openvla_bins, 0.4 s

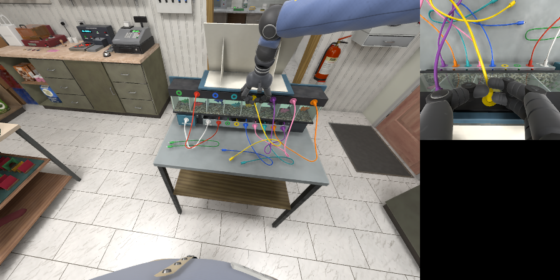R 223 -198 809, 5 51 86, -98 -15 14, 0, tips 0 -13 159, 15 5 161, -15 14 162. Base. Camera 706, 0 -68 -73

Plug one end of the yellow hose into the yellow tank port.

128 128 128 128 128 128 16 128 104 141 128 154 137 128 149 137 128 128 128
